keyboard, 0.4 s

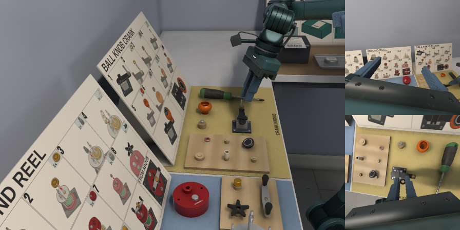R 181 454 825, -33 94 -7, -20 1 98, 15. L 212 137 429, -93 24 27, 33 24 91, 110. Camera 546, -3 52 85, 100 5 0

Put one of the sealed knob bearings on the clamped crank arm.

R> d8 f7 w28 e3 x3
